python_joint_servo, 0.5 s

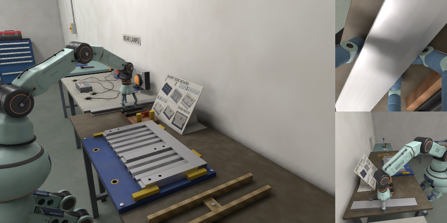R joints -13 50 58 -3 62 121, 612 145 793, 0 0 -100, -29 -96 0, 49, tips 0 -45 147, 19 18 143, -19 18 143. Torso joints 181. Base. Camera -241 -1129 1347, 64 68 -37, 72 -69 -1
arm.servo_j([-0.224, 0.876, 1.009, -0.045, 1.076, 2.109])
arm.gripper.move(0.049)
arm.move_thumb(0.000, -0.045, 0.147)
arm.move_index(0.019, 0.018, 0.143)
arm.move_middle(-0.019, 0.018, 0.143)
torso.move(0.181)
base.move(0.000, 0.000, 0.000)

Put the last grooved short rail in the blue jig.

arm.servo_j([-0.194, 0.689, 1.152, -0.040, 1.120, 1.986])
arm.gripper.move(0.035)
arm.move_thumb(0.000, -0.024, 0.142)
arm.move_index(0.013, 0.007, 0.139)
arm.move_middle(-0.014, 0.007, 0.139)
